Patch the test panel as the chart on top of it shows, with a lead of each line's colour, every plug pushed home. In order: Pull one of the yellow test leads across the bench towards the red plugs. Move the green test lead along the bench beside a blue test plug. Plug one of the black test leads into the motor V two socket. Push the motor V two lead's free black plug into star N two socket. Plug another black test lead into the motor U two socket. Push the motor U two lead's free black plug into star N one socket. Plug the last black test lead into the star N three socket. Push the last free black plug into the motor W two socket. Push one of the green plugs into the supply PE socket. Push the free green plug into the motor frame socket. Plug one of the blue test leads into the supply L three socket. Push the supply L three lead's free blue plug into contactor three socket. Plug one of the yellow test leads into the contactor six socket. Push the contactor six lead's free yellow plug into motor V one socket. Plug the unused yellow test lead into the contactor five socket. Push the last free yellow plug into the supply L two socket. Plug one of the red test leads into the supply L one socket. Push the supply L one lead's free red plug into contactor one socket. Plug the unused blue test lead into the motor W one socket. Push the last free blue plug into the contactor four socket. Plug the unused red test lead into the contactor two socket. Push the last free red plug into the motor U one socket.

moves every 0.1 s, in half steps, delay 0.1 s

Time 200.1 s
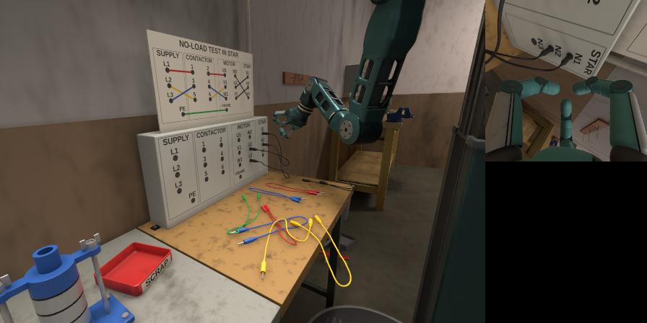C516 R543533503455541579499411546024t500480636i518510637m482511636e583526410

hold
hold
hold
hold
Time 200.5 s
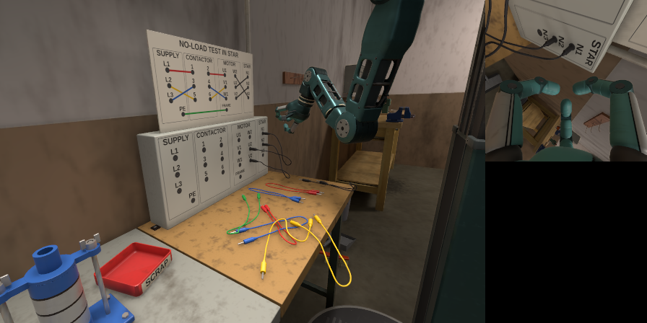C516 R546529502463548580497414550024t500480636i518510637m482511636e581525413

hold
hold
hold
hold
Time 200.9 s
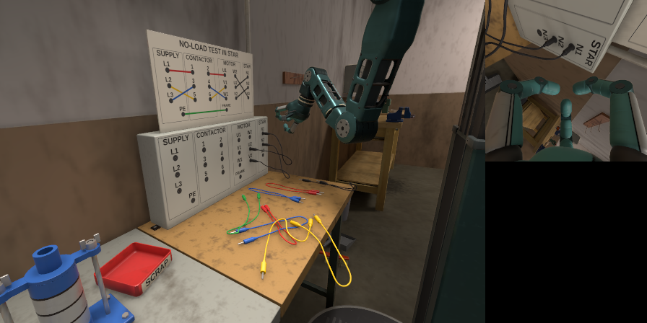C516 R546529502463547580497414550024t500480636i518510637m482511636e581525413

hold
hold
hold
hold
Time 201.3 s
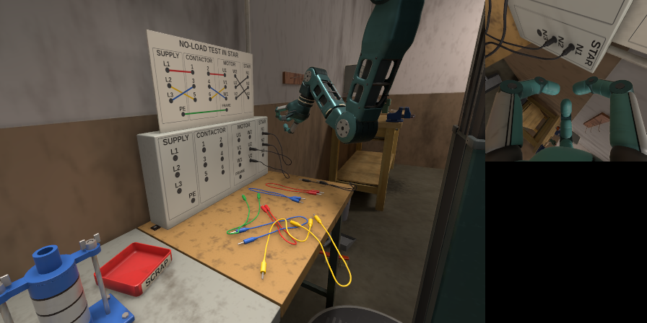C516 R546529502463547580497413550024t500480636i518510637m482511636e581525413

R514494490503510506500
R527492479504522513500
R538502475497538522500
R540518475486550530500
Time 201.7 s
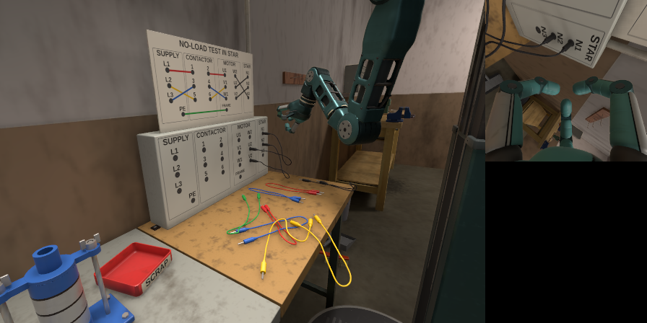C516 R548529500467545583504413549024t500480636i518510637m482511636e583526409

R537530479477554535500
R533536482472552539500
R530540486470548540500
R530540488468546542500
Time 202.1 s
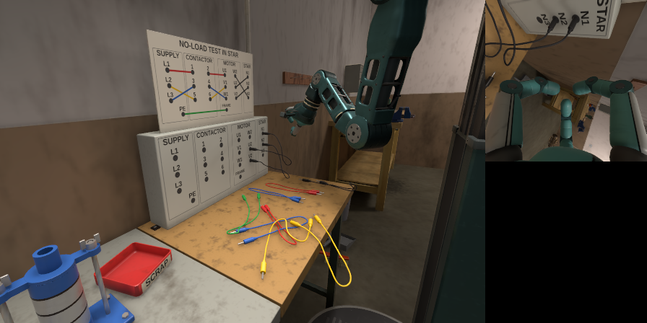C516 R557534495486551585542425552024t500480636i518510637m482511636e585527402

R528540488466544542500
R528540490466544542500
R528544490464542541500
R528544490462542539500
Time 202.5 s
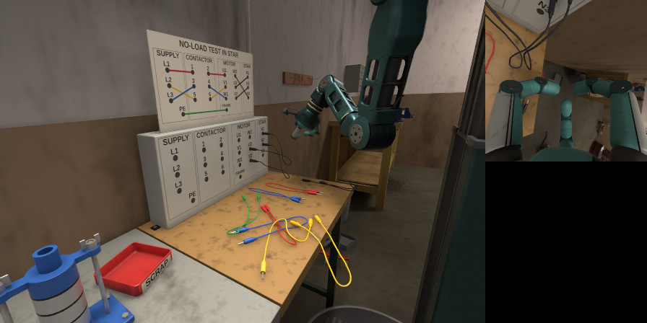C516 R563544492495569572580460545024t500480636i518510637m482511636e587528401

R529546492460542539500
R529548492460540539500
R530550490460538541500
R530552490460540541500
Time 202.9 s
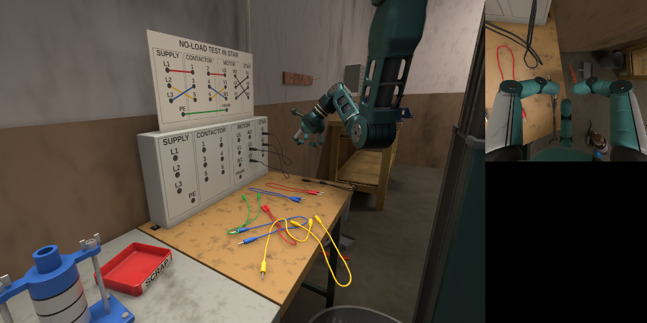C516 R568553490492583555596491528024t500480636i518510637m482511636e588528402

R527552492464542541500
R525552491470544540500
R525554491474548541500
R523556491478550541500
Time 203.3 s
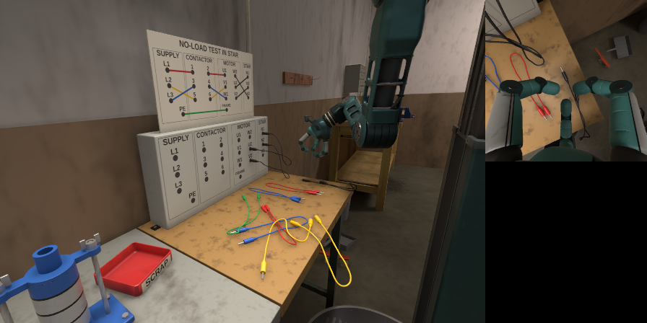C516 R574565487477591535596527492024t500480636i518510637m482511636e590528402

R523558491480550542500
R521558491480548542500
R515554494483538532500
R509546495489524521500
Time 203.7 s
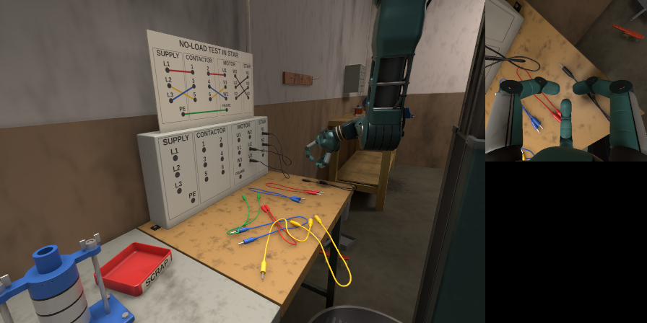C516 R578575486463587532578548460024t500480636i518510637m482511636e591528399

R504528499495512509500
hold
hold
hold
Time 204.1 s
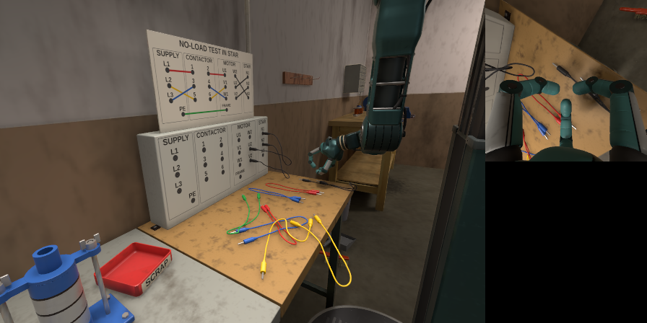C516 R579582485458585532568553448024t500480636i518510637m482511636e591528398

hold
R489512509
R477524519
R470530524500502500500
R470530524
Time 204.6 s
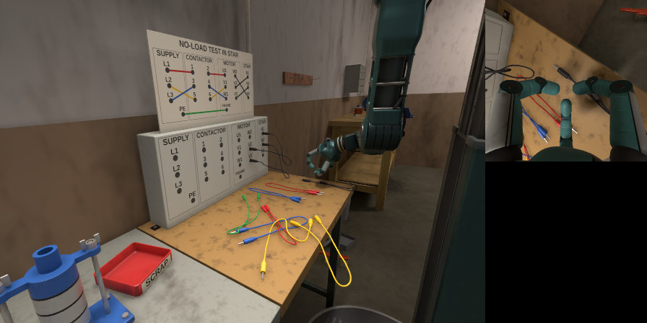C516 R577584487458585532568553449024t500480636i518510637m482511636e591528400

R470528524
R473528522
R482528514
R491528507
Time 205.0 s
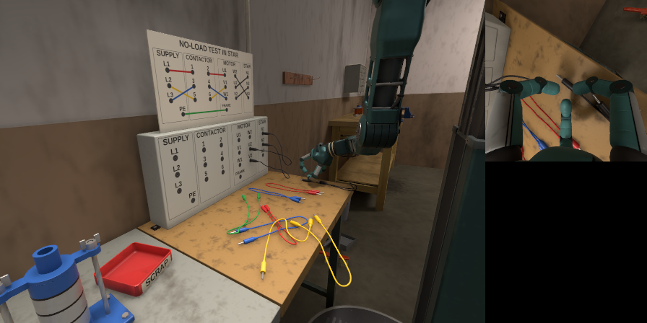C516 R570591493459585532567552448024t500480636i518510637m482511636e591527405

R495524503
R498518502t500502500i497499500m502499500
R500514500t500504500i496497500m504498500
R500510500t500504500m504498500
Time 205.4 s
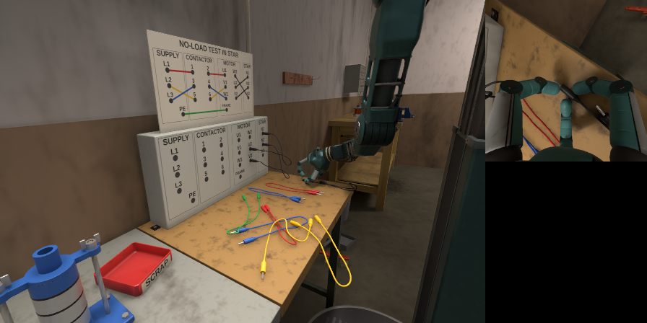C516 R570595493459585532567553448022t500481636i517510637m483510636e592526408

R500508500500502500500t500504500i496497500m504498500
Rt500504500i496497500m504498500
Rt500504500i496498500m504498500
Rt500504500i499500500m500500501
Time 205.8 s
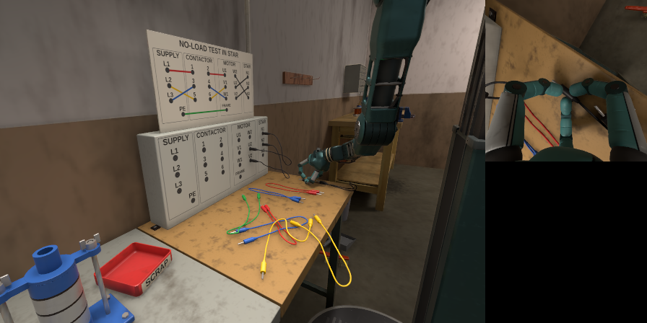C516 R570596493459585533567553447013t500486636i512507637m486508636e592526408

Rt500502500m499500500
Rt500500499i497498497m503498498
Rt500501498i494497496m505497496
Rm505497497
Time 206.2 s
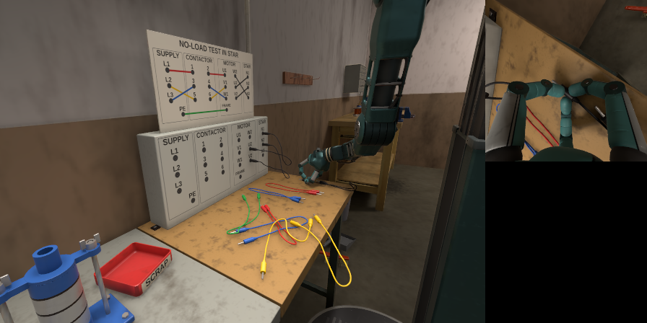C516 R570595493459585533567553447011t500488636i512507637m486508636e592526408

Rt500502499i494497496m506497497
R500498500i494497496m506497497
R500490500t500502500i493496495m507496496
R498480500i492496495m508496495
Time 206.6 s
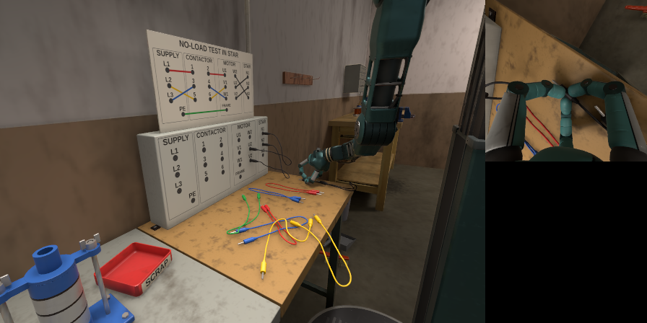C516 R570595493459585532567552447009t500489634i511506636m487508636e592527408

R500470498
R498458498500500502500
R496442499497500504500i492496494
R488424500490500513500i492496494
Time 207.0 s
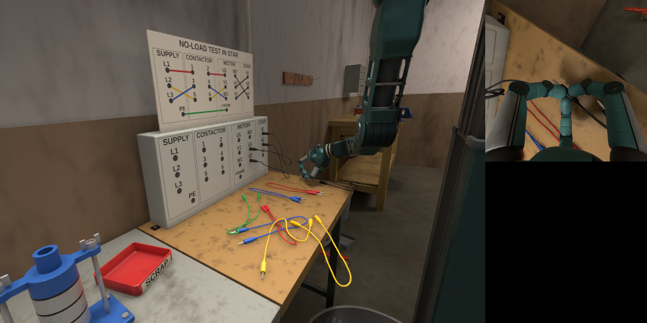C516 R570590493458585533567553447008t500490634i511506637m487508636e591527405

R480410499483500522500i492496494m508496494
R467410502476500531500i492497494m508496494
R457424504471500538500t500500501i492497494m508496494
R442446512468500542500i492497494m508497495
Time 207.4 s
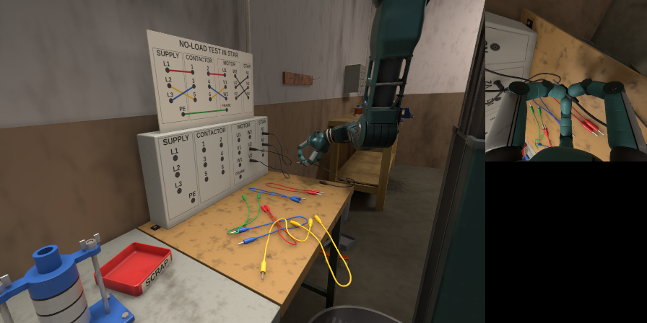C516 R564571493444580521557556440008t500490634i511506637m487508636e591527407

R433464519470500540500i492497494m508497495
R436486526478500527500i491497494m508497494
R450500525488500514500i492497494m508497494
R472504516495500507500i491497494m508497494
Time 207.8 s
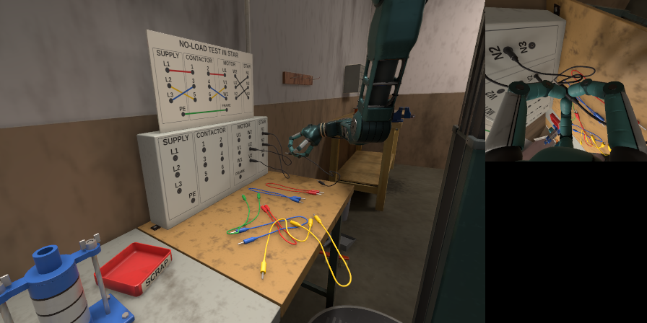C516 R551564497427568508544556430008t500490635i511506637m487508636e591524416

Ri491497494m508497495
R500500500t500499501i491497494m508497494
Ri491497494m508497494
Ri491497493m509497494
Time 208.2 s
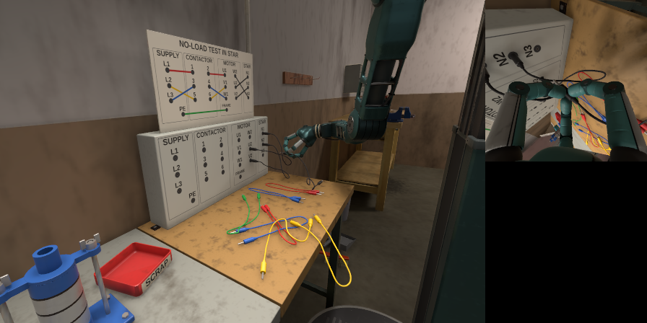C516 R548565498425566507543556429008t500490635i511506637m487508636e591524417

Ri491497493m509497494
R500508500i491497493m509497494e500506500
R500518500i491497494m509497494e500518500
R500528500i491497494m509497494e500530500
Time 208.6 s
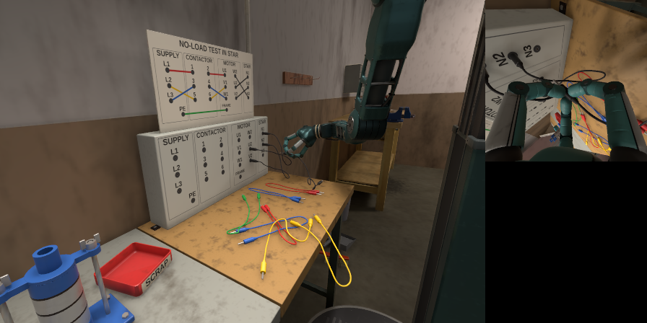C516 R548565498425566507543556429009t500489635i511506637m487508636e591524417

R500526500i491497493m509497494e500530500
R500514500i491497493m509497494
Ri491497493m509497494
Ri491498494m509497494
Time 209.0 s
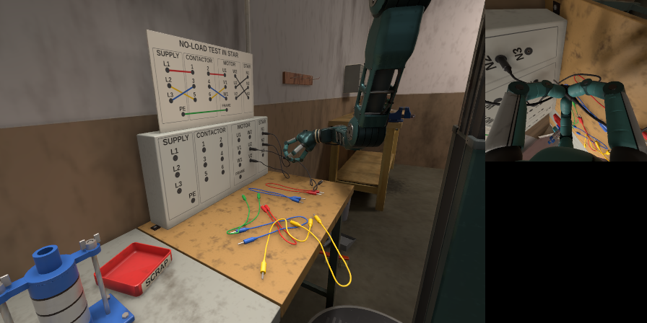C516 R548570498425566507543556429009t500489635i511506637m487508636e591530417

Ri491498494m509497494
Ri491498494m509497494
Rt500499501i491498493m509497493
Ri491498493m509497493
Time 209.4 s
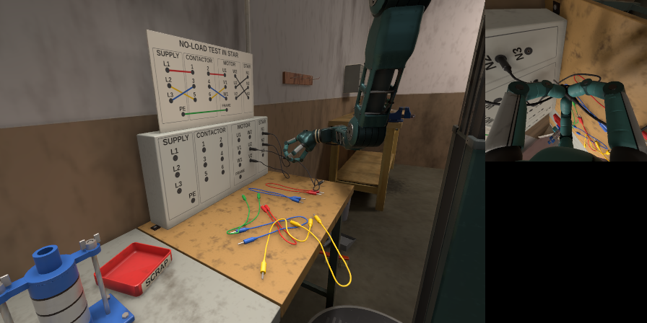C516 R548570498425566507543556429009t500489635i511506637m487508636e591529417

R489500509i491498493m509497493
R473500521i491498494m509497494
R462500529t500500501i491498494m509497494
R457502530t500504498i493496495m507496496
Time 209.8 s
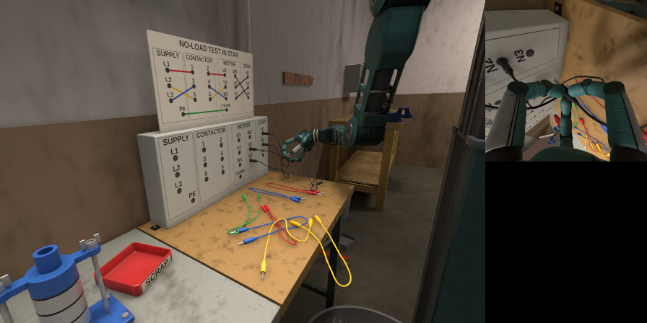C516 R546570500425566507543556429009t500488635i511506636m487507636e590529419

R457500530
R457500530
R459500531i492496495
R459500531500500498500
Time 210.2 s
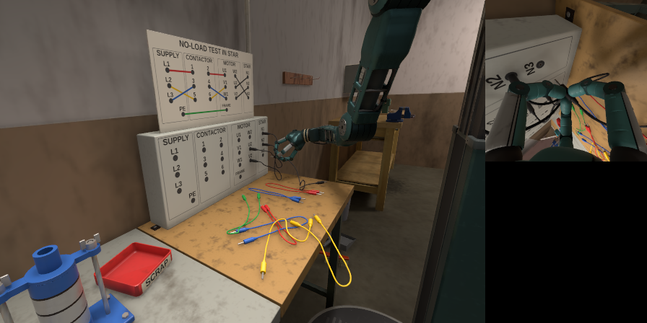C516 R537570506425566507543556429008t500491634i511506636m487507636e588526425

R471500522
Rm508496495
R498500500
hold
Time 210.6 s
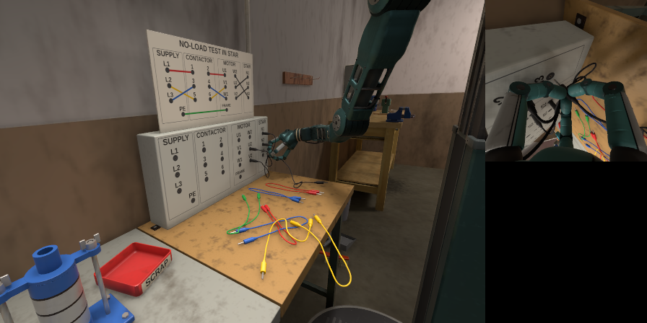C516 R531570511426567506544555429007t500491634i511506637m487507636e586524431

hold
hold
R495500503498500500500
R491500505496498497500
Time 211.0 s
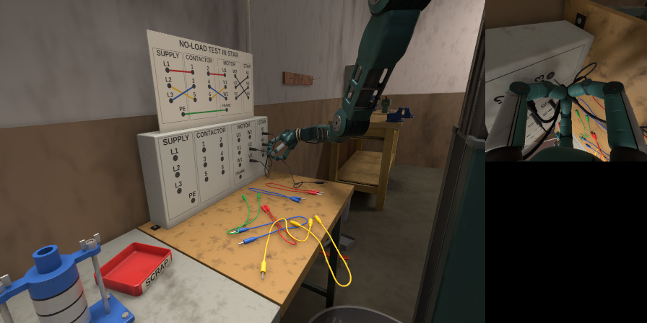C516 R532570510426567507544555429007t500491634i511506637m487507636e586524430

R491500505
R494500503
R495500503
R495500503
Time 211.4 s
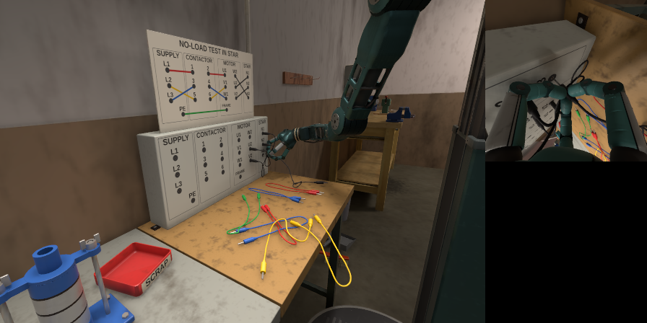C516 R530570511427568505545554428007t500491633i511506637m487507636e585523433

R495500503
R495500503
hold
hold
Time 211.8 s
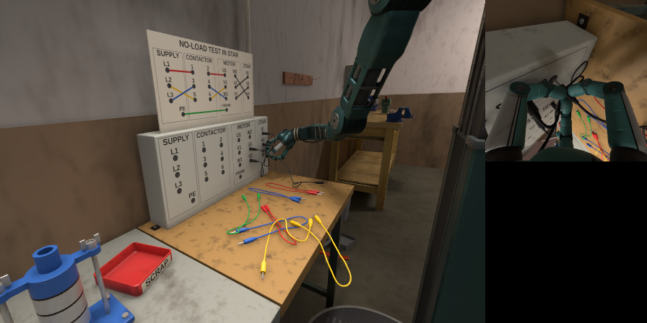C516 R530570512427568505545554428007t500492633i511506637m487507636e585522433

R496500501
hold
hold
hold
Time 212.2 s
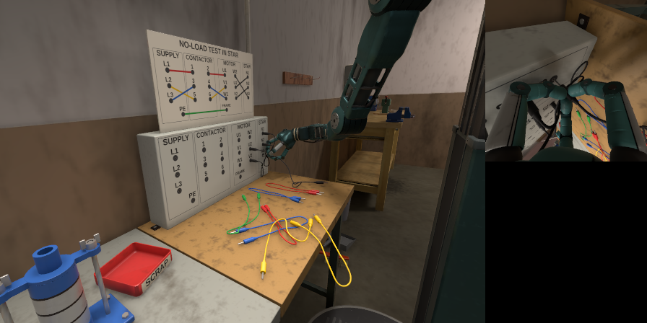C516 R530570512427568505545554428007t500492633i511506637m487507636e585522433

R500500500
R506500501
R506500501
R504498503
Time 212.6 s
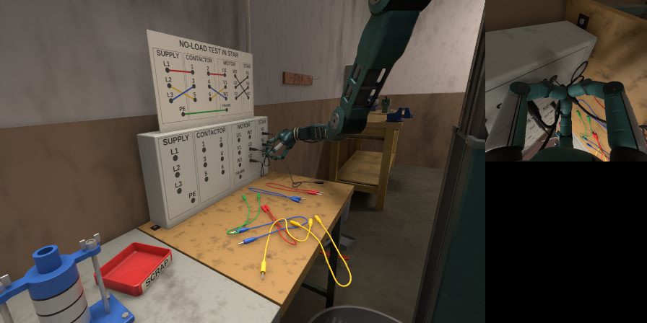C516 R530570512427568505545554428007t500492633i511506637m487507637e585522433

hold
R500498502
R498500502
R495500503
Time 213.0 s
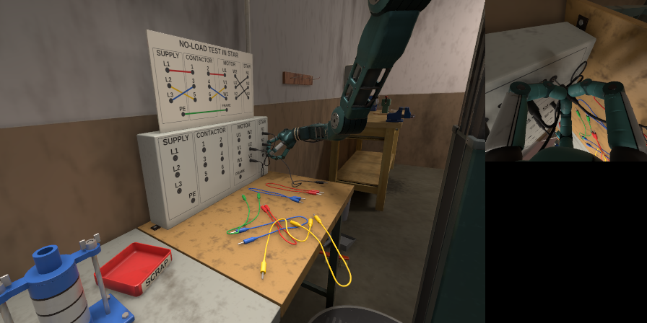C516 R530570512427568505545554428007t500492633i511506637m487507637e585522433

R495500503
R495500503
R495500503
hold
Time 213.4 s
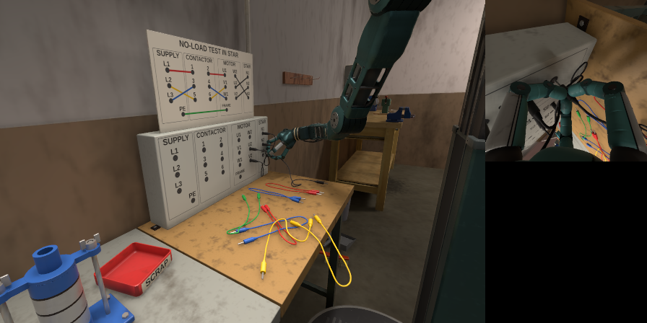C516 R530570512427568505545554428007t500492633i511506637m487507637e585522434

hold
hold
R500500500
R502500500
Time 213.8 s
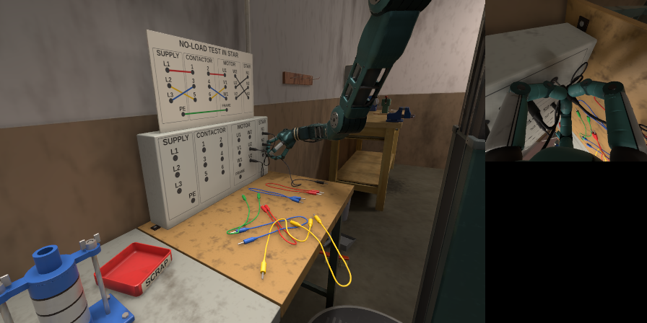C516 R530570513427568505545554429007t500492633i511506637m487507637e585522434

R502500500
R502498502
hold
R500500502
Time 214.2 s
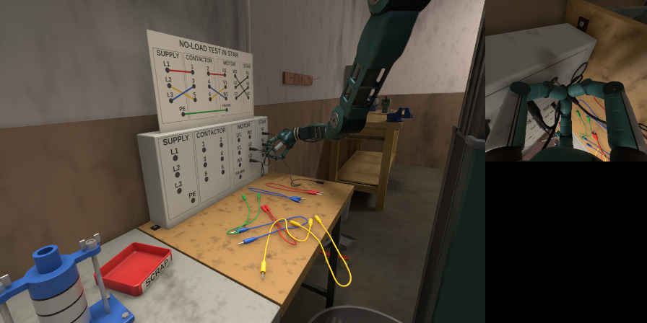C516 R530570513427568505545554429007t500492633i511506637m487507637e585522434

R498500502
R495500503
R495500503
R495500503
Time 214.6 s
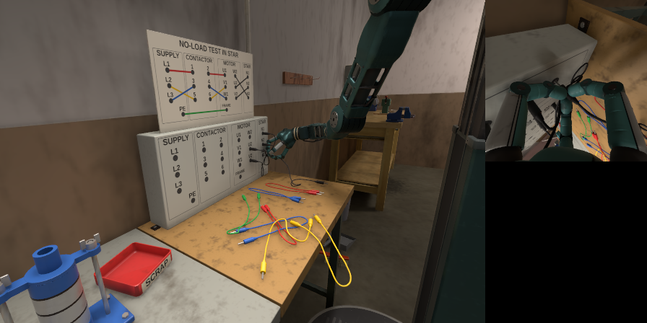C516 R530570513427568505545554429007t500492633i511506637m487507637e585521435

hold
hold
hold
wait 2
R496500497500512500500t500502500i490494493m510494493
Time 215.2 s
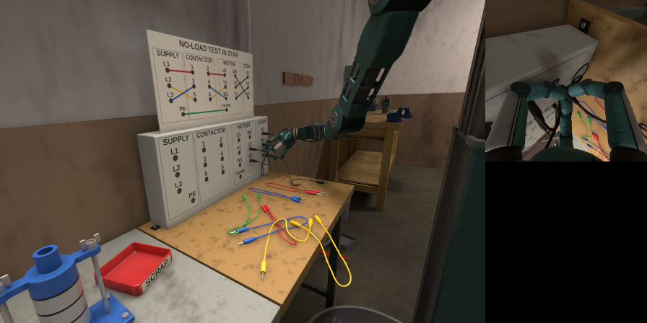C516 R530570513426568505545554429007t500492633i511506637m487508637e585521435

R492500497500524502500t500506496i484491487m516491487
R495500495503522506500t500510493i480488482m520488482
R498498498509516511500
R500500502510512514500t500507496i480488481m521488482
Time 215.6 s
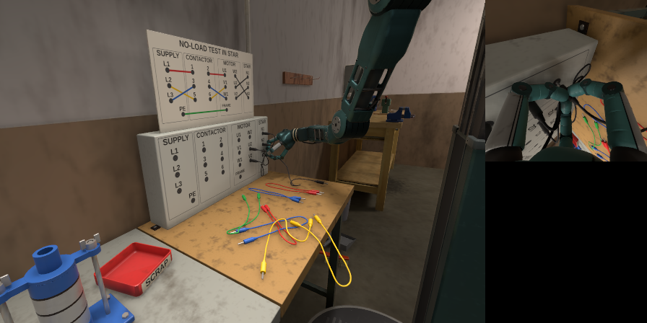C516 R529570513425564517532557425004t500496629i511506637m487507637e584525427

R500500502512510516500t500506498
R500498502512510516500i479488480
R500498502509510511500m521488481
R499496504503504505500
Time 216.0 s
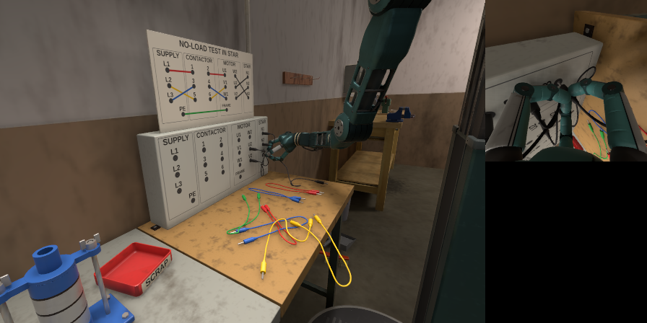C516 R529570513421556525522565427002t500499628i511506638m487507638e584527424

R499496504498498498500t500504500i478487479m522487480
R499496506497496495500
hold
R499496504
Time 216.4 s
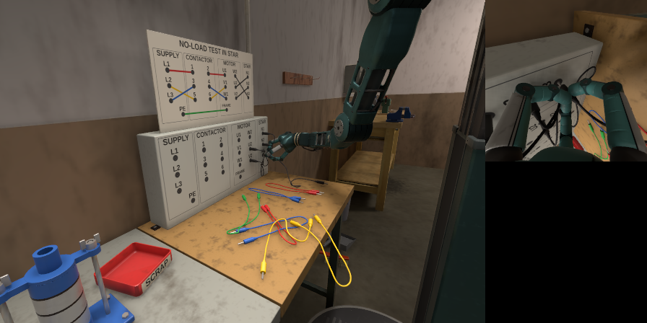C516 R529570513422557524524563426001t500500627i511506639m487507638e584527424

hold
hold
Rt500503501i477487478
hold
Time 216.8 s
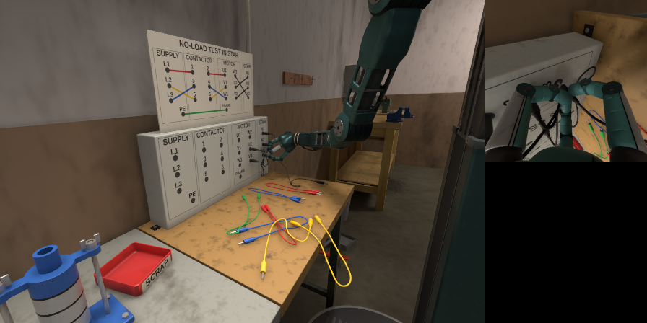C516 R528570513422557524524563426002t500501627i511506639m487507638e584527424

hold
hold
Rt500503501m523487478
R501494504t500505499i474485472m526485473
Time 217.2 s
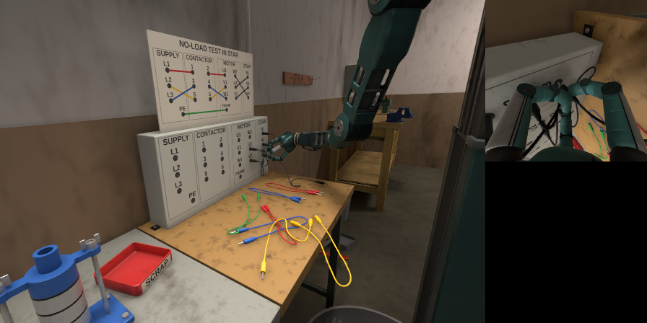C516 R528570513422557524524563426002t500501627i511506639m487507639e584527424

R503490506t500506498i473484470m527484472
R505488507
Rt500503501i472484470m528484471
R501494506i472484470m529483471
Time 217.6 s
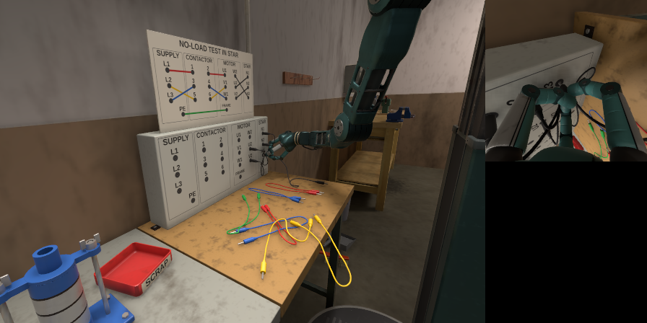C516 R529569514422558524524563426005t500508623i510506639m487507639e584527424

Rt500501502
R499494506t500501502i471483469m530483470
R497494506t500502501
R495494507m530482469
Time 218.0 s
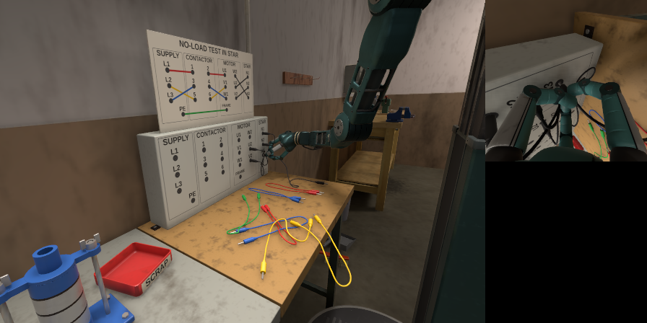C516 R529569514422558524524563426006t500509624i509505640m487507640e584526424

R495494507t500502500i470483467
R495494507t500502500m531482468
R495494507
R495494509t500502500
